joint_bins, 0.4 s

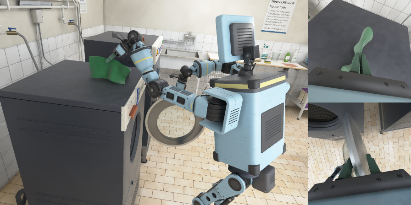R joints 120 14 -107 83 -80 63 -161, 544 5 1022, 16 22 -96, 75 -66 -2, 40. L joints 103 15 -2 61 -25 -105 -156, 644 498 1319, 45 59 -67, 80 -60 2, 5. Torso joints 475. Camera -442 1031 1641, 69 -58 -44, -61 -79 8

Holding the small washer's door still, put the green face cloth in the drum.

127 128 128 127 128 128 128 0 121 124 118 166 113 126 121 0 129
